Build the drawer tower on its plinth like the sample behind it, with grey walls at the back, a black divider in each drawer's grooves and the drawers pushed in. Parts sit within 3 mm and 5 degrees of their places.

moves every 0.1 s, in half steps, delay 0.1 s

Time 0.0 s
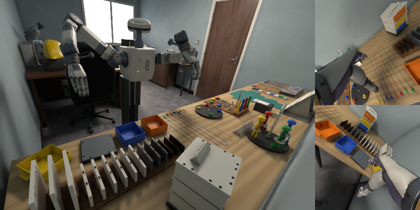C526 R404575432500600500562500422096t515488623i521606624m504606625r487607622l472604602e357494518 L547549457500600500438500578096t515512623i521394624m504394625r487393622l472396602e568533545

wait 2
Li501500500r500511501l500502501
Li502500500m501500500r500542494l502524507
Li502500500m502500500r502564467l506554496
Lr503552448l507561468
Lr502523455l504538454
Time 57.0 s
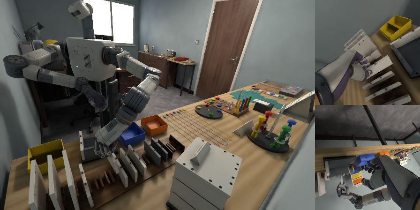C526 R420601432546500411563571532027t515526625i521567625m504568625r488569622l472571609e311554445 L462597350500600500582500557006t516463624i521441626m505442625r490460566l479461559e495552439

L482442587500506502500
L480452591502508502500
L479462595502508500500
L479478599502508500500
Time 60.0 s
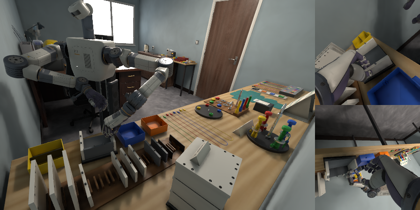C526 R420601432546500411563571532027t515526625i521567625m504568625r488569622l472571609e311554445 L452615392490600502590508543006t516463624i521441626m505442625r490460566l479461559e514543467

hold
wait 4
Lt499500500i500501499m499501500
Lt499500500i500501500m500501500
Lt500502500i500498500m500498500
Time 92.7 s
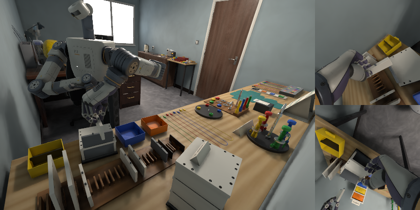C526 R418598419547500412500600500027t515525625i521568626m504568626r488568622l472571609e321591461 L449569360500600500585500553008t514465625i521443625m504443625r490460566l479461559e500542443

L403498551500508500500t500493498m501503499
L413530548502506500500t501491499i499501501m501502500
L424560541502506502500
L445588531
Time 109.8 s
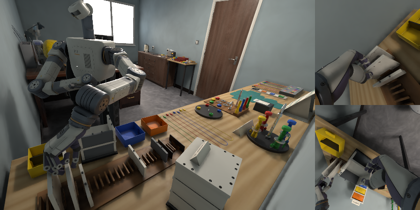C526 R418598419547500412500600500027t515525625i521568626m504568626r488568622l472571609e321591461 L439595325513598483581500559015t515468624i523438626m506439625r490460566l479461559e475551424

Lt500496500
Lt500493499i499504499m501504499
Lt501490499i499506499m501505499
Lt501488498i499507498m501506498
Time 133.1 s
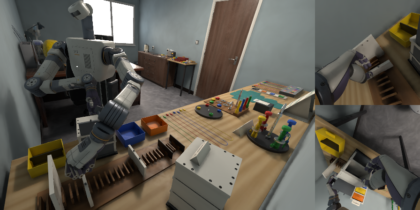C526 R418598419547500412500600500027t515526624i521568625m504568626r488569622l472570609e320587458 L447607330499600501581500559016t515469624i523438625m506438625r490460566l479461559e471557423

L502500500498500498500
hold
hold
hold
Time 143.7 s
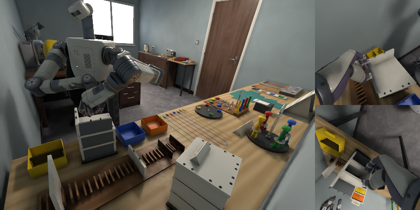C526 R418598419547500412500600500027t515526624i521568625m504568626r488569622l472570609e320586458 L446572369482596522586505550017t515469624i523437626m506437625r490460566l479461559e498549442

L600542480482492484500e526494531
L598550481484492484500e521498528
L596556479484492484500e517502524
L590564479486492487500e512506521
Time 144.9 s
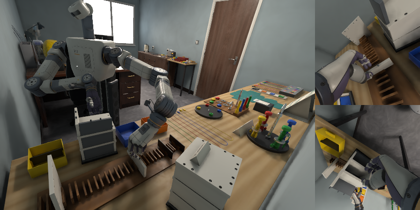C526 R418598419547500412500600500027t515526624i521568625m504568626r488569622l472570609e320586458 L489609359499600500581500559017t515469624i523437626m506438625r490460566l479461559e504554451

hold
hold
L500500500
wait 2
L498512498
L498524498500502498500
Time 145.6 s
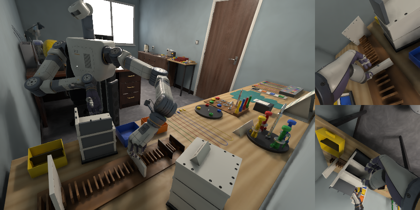C526 R418598419547500412500600500027t515526624i521568625m504568626r488569622l472570609e320586458 L489609360500600500581500559017t515469624i523437626m506438625r490460566l479461559e505554451

L498532498
L500532498
L498520500
L500508500
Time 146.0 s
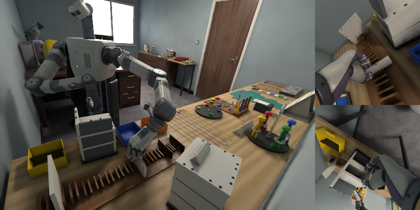C526 R418598419547500412500600500027t515526624i521568625m504568626r488569622l472570609e320586458 L488615359500600500581499558017t515469624i523437626m506438625r490460566l479461559e503556450

hold
hold
Lt501494500i498506500m498506500
hold
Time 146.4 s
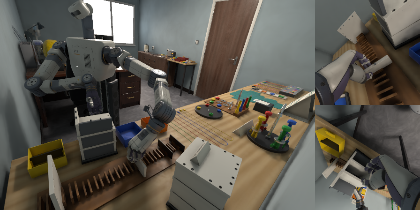C526 R418598419547500412500600500027t515526624i521568625m504568626r488569622l472570609e320586458 L488616359500600500581499558017t515469624i523437626m506438625r490460566l479461559e503557450

hold
hold
Lt500496500i499502499
Lt500495500i499503499m499502499
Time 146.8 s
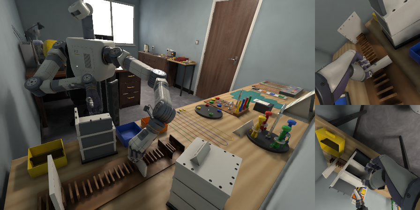C526 R418598419547500412500600500027t515526624i521568625m504568626r488569622l472570609e320586458 L488616359501600500581499558008t515465625i521442626m504442626r490460566l479461559e503557450

Lt500493499i499504498m499503498
Lt500492498i499505498
Lm501504498
Lt500491497i500506499
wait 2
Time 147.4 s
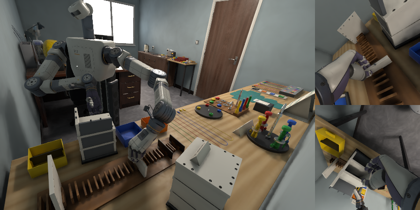C526 R418598419547500412500600500027t515526624i521568625m504568626r488569622l472570609e320586458 L488616359501600500581499558006t515464625i520442625m504443625r490460566l479461559e503557450

L498476500
L498450502
L493426507
L483416514
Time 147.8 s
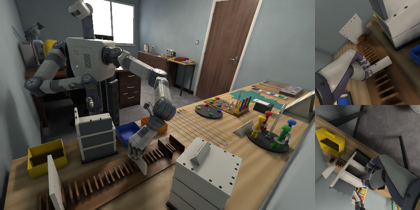C526 R418598419547500412500600500027t515526624i521568625m504568626r488569622l472570609e320586458 L488611359501600500581499558006t515464625i521443626m504443625r490460566l479461559e504555451

L471414528500504500500
L460416541
L451424550500506502500
L444428555500508502500
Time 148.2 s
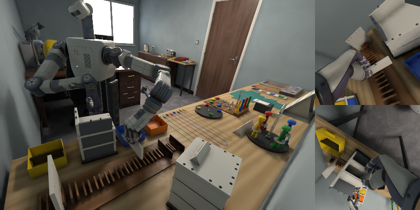C526 R418598419547500412500600500027t515526624i521568625m504568626r488569622l472570609e320586458 L483593364501600500582499557006t515464625i521443626m504443625r490460566l479461559e509548456

L438436557500508500500
L438440559500508500500
L437446562500508502500
L435450564500508502500
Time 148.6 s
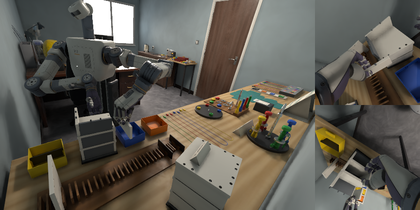C526 R418598419547500412500600500027t515526624i521568625m504568626r488569622l472570609e320586458 L471580376501600499585500552006t515464625i521443626m504443625r490460566l479461559e513542464

L431462564500506500500
L433476564502506500500
L451506546
L474528523500502502500
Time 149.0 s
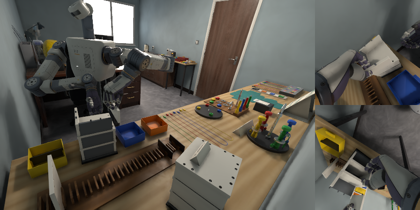C526 R418598419547500412500600500027t515526624i521568625m504568626r488569622l472570609e320586458 L457572390501600499588499548006t515464625i521443626m504443625r490460566l479461559e516537470

L491528509
L500512502
hold
hold
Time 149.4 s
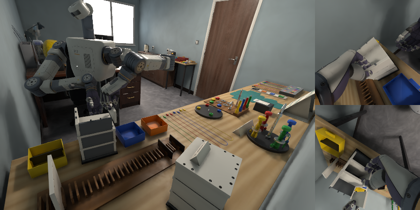C526 R418598419547500412500600500027t515526624i521568625m504568626r488569622l472570609e320586458 L453576393500600499588500547006t515464625i521443626m504443625r490460566l479461559e516536472

hold
hold
hold
L496508496504500500500
L489514493508500499500
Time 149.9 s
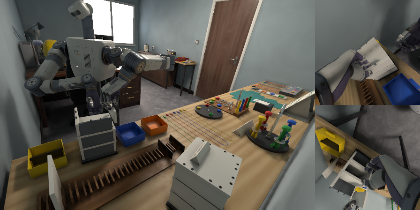C526 R418598419547500412500600500027t515526624i521568625m504568626r488569622l472570609e320586458 L453576393500600499588500547006t515464625i521443626m504443625r490460566l479461559e516536472

L489518491510500499500
L493516491508500499500
L496514496
L498512500
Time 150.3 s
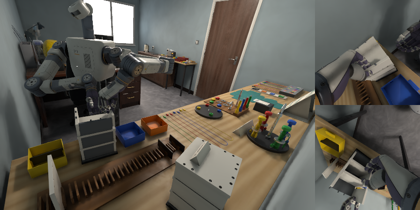C526 R418598419547500412500600500027t515526624i521568625m504568626r488569622l472570609e320586458 L451579392501600505588497547006t515464625i521443626m504443625r490460566l479461559e515539468

L500512500
L502514500
hold
L500504500
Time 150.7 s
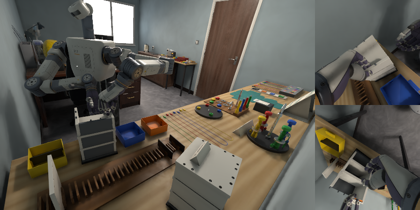C526 R418598419547500412500600500027t515526624i521568625m504568626r488569622l472570609e320586458 L451582392501600506588497547006t515464625i521443626m504443625r490460566l479461559e515540468

hold
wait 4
Lt499500500i500500499m500501500
Lt501500500i500501500m500501500
Lt500502500i500498500m500498500
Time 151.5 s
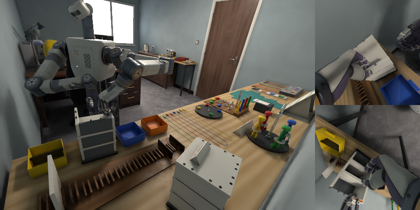C526 R418598419547500412500600500027t515526624i521568625m504568626r488569622l472570609e320586458 L451582392501600505588497547007t514465625i521443626m504443625r490460566l479461559e515540468

L500498500t500503500i499496500m500495500
L500478500t500505500i500494500m500493500
L500456496t500504499i502496500m501496500
L493446475496498500500t500502499m502499500
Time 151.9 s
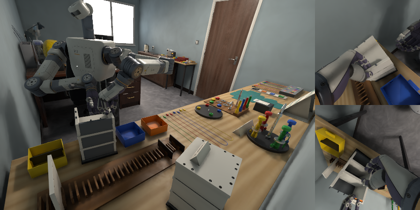C526 R418598419547500412500600500027t515526624i521568625m504568626r488569622l472570609e320586458 L451579392501600505588497547016t515469625i520438626m504437625r490460566l479461559e515540468

L484452449494496497500i502500500e478520446
L475470422491496495500t500499500
L471486403487496493500
L468502399485494492500i501500499
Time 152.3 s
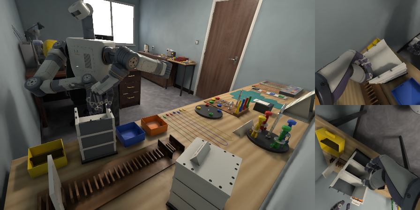C526 R418598419547500412500600500027t515526624i521568625m504568626r488569622l472570609e320586458 L448571380503600500587497549017t515469624i523437626m506437625r490460566l479461559e510543458

L470504399485494492500
L470510399485494492500i501500500
L470514399485494492500
L468518399483494492500
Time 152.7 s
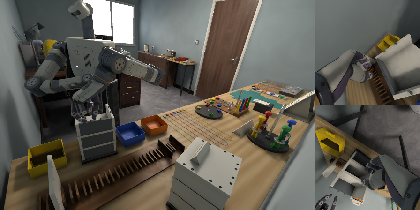C526 R418598419547500412500600500027t515526624i521568625m504568626r488569622l472570609e320586458 L442572358509599491585497553017t515469624i524437625m506437625r490460566l479461559e498549442

L470522399483494494500
L470526401485494494500e433504447
L473530403487494493500e430500450
L473536403487496493500e424502454
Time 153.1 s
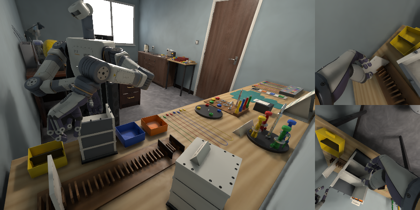C526 R418598419547500412500600500027t515526624i521568625m504568626r488569622l472570609e320586458 L435576337514597482582499557017t515469624i524437626m506437625r490460566l479461559e484551430

L473546408489496495500e421504459
L482552436492498497500
L492550465
L500534486
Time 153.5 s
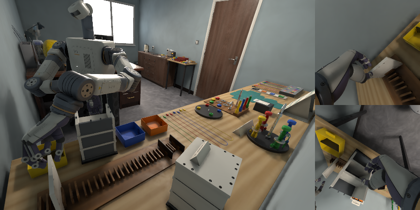C526 R418598419547500412500600500027t515526624i521568625m504568626r488569622l472570609e320586458 L431585321517596477581500558017t515469624i524437626m506437625r490460566l479461559e469551421

L502514496
hold
hold
hold
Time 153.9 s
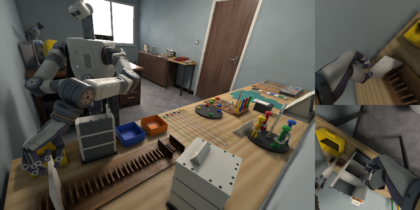C526 R418598419547500412500600500027t515526624i521568625m504568626r488569622l472570609e320586458 L431588320517596476581500558017t515469624i524437626m506437625r490460566l479461559e467553420

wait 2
L500510498500498498500
L499522494502498498500
L498532496
L498532498
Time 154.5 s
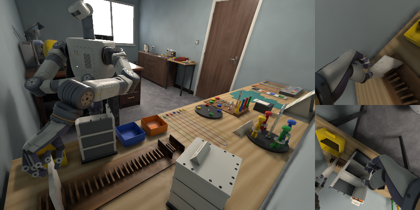C526 R418598419547500412500600500027t515526624i521568625m504568626r488569622l472570609e320586458 L431590320518596477581500559017t515469624i524437626m506437625r490460566l479461559e466554420

L500520500
hold
hold
L500500500
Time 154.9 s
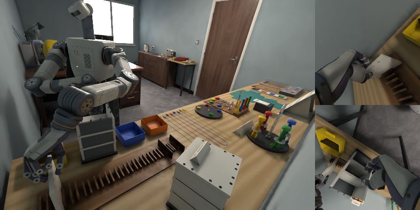C526 R418598419547500412500600500027t515526624i521568625m504568626r488569622l472570609e320586458 L430595319518596477581499559017t515469624i524437626m506437625r490460566l479461559e465555420

Lt501493500i497506500m498507500
hold
Li498506500
Lt500496500m500504500
Lt500494499i499505499m500505499
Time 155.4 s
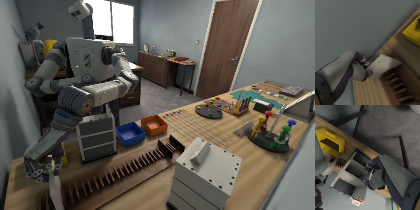C526 R418598419547500412500600500027t515526624i521568625m504568626r488569622l472570609e320586458 L430595319518596477581499559008t515465625i521442626m504442626r490460566l479461559e465555420

Lt500492498i499507498m500506498
Lt500489497i499508497m500507497
Lt501487496i499506498m501507496
Lt501485495i500505498
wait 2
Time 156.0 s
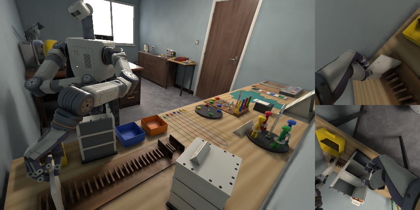C526 R418598419547500412500600500027t515526624i521568625m504568626r488569622l472570609e320586458 L430595319518596477581499559005t515464625i520444626m504444626r490460566l479461559e465555420

R497474494503500494500 L500474500
R493448489507500487500 L500446500
R488436481510500479500 L498422502
R484440480513502470500e466472486 L497416506
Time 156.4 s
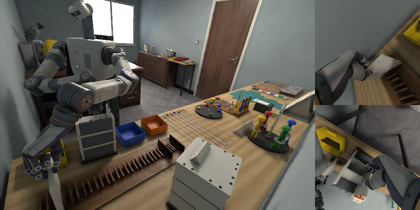C526 R418593418547500412504600502027t515526624i521568625m504568626r488569622l472570609e319585457 L431590319518596477581499559005t515464625i521443626m504443626r490460566l479461559e465553420

R483446476516502466500e463474490 L490406515500502500500
R483452474516502466500 L483402526500506500500
R483460474516502466500 L474400539500510500500
R483462476516502466500 L469404548500512500500
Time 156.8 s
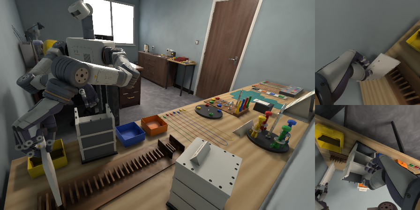C526 R414582413546499411526596513027t515526624i521568625m504568626r488569622l472570609e312581456 L429571322517596476582499558005t516463625i521443626m504444626r490460566l479461559e467546419

R485462476516502464500 L466406554500514500500e517462504
R485466476516502464500 L464410556500514502500e512464503
R485468474514502466500 L462414557502516502500
R483466472514502466500 L461416559502516500500
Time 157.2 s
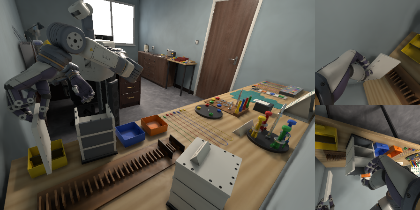C526 R411574408544498410550584523027t515526624i521568625m504568626r488569622l472570609e307584458 L422552333515596474587500550005t516463625i521443626m504444626r490460566l479461559e470539420

R483468472516502466500 L457418563500516500500
R483470474516502466500 L457426565500514500500
R485470474514502466500 L464448556500512500500
R487470471514502466500 L471472544502508500500
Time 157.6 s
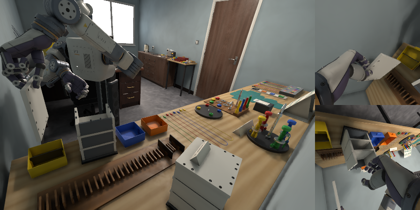C526 R407567402542498409569566530027t515526624i521568625m504568626r488569622l472570609e304586461 L413535346512595473592500540005t516463625i521443626m504444626r490460566l479461559e470534420

R486470469516502466500 L485490524
R486470469516502466500e505516511
R484470468516504466500 L500500500
R484470468514502466500
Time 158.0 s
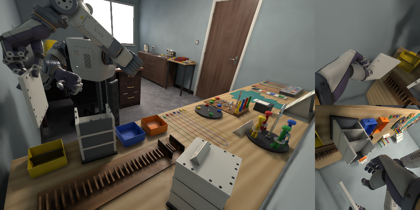C526 R404561396540499408583543535027t515526624i521568625m504568626r488569622l472570609e304588463 L409531352511596473593499537005t516463625i521443626m504444626r490460566l479461559e470532420

R486470463514502466500
R485470459516502466500e498494496
R486466451516502466500e492480487
R487464443514502468500e498476482 L500500500
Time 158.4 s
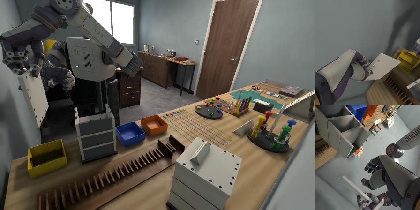C526 R401555388538500407591517537027t515526624i521568625m504568626r488569622l472570609e305589463 L409531352511596473593500537005t516463625i521442626m504444626r490460566l479461559e470532420

R495472440510502479500
R506482445
R506492465
R503498488
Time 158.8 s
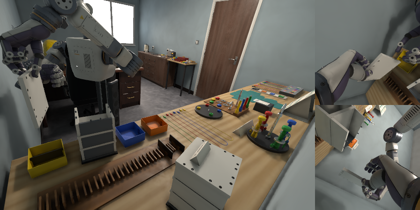C526 R400549376537501407593500537027t515526624i521568625m504568626r488569622l472570609e306584459 L409531352511596473593499537005t516463625i521442626m504444626r490460566l479461559e470532420

hold
hold
hold
hold
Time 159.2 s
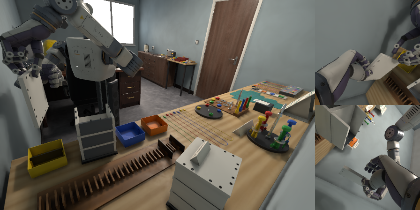C526 R400549375537500407593500537027t515526624i521568625m504568626r488569622l472570609e306582458 L409531352511596473593500537005t516463625i521442626m504444626r490460566l479461559e470532420

hold
hold
R498502496498496498500
R495504489498490498500
R497504476498490498500
